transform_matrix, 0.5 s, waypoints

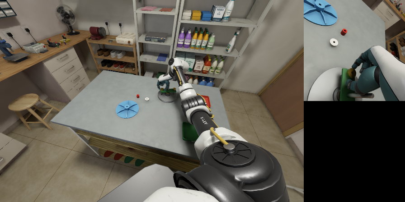R 568 -476 919, 0 0 -100, 77 63 0, 17, tips 15 24 125, 16 69 125, 6 43 74, -10 40 66, -21 39 60. Base. Head -33 45. Camera 75 -50 1460, 57 -38 -73, -54 -84 1
matrix: -0.632 0.775 -0.003 0.568 0.775 0.632 0.002 -0.476 0.004 -0.001 -1.000 0.919; gripper: 0.017; thumb: 0.015 0.024 0.125; index: 0.016 0.069 0.125; middle: 0.006 0.043 0.074; ring: -0.010 0.040 0.066; little: -0.021 0.039 0.060
base: 0.000 0.000 0.000
head: -0.576 0.784

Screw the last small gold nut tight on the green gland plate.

matrix: -0.659 0.752 -0.004 0.568 0.752 0.659 0.003 -0.475 0.005 -0.001 -1.000 0.920; gripper: 0.015; thumb: 0.015 0.027 0.125; index: 0.015 0.066 0.125; middle: 0.006 0.044 0.074; little: -0.021 0.039 0.059
